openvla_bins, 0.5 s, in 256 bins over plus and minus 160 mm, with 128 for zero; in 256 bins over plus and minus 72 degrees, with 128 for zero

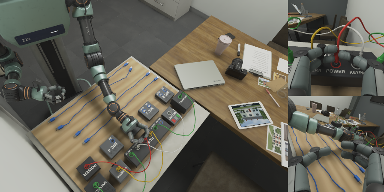R -398 -12 942, 96 2 27, 20 61 -76, 18, tips 0 -18 130, 12 17 130, -12 17 130. L 8 224 957, 73 65 -21, -66 58 -48, 3, tips 0 13 130, 12 -5 131, -12 -9 131. Base. Camera 1006, 8 -53 -84

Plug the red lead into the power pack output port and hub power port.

128 128 128 128 128 128 36 128 128 128 128 128 128 128 128 128 128 130 133 127 129 127 0 128 127 126 128 129 126 128 130 127 128 128 128
